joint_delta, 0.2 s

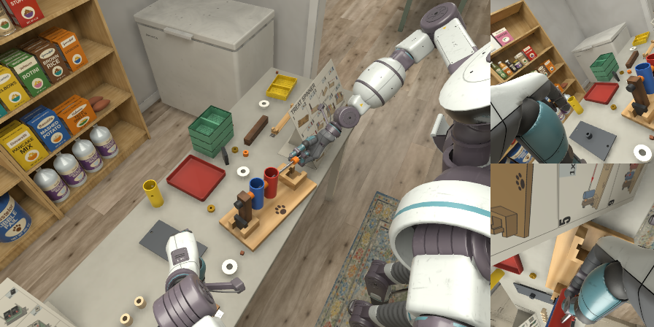R joints 116 70 -137 128 -69 1 -46, 538 -137 963, 42 90 7, 2 7 -100, 0, tips 23 43 153, 26 62 154, 9 55 85. L joints -29 77 56 123 102 -51 -17, 539 435 1147, 20 -17 -96, -79 56 -26, 72, tips 22 6 153, 22 -120 155, 9 -54 93. Torso joints 509. Base. Camera 208 632 1907, 38 -53 -76, -85 -53 -6

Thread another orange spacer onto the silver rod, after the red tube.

R496504505500499503498523t498482500i497526501m500500507 L494473451520423649576489t500492500i500505500m500500500 B500500500
